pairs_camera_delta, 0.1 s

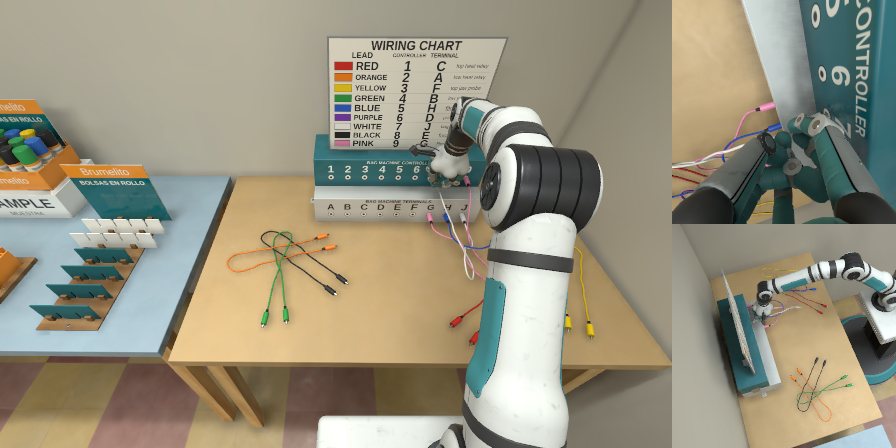R 301 -107 912, -1 56 83, 94 -29 20, 18, tips 0 23 109, 17 -2 147, 13 13 147, 4 -8 126, 23 9 81. Base. Head 0 45. Camera 1557, 0 -71 -71

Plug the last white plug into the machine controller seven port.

position x=+0 y=-1 z=+1 grip=+7 thumb thumb_x=+0 thumb_y=+4 thumb_z=-9 index index_x=-2 index_y=+6 index_z=-2 middle middle_x=+2 middle_y=-6 middle_z=-2 ring ring_x=+6 ring_y=-6 ring_z=-10 little little_x=-3 little_y=-2 little_z=+13
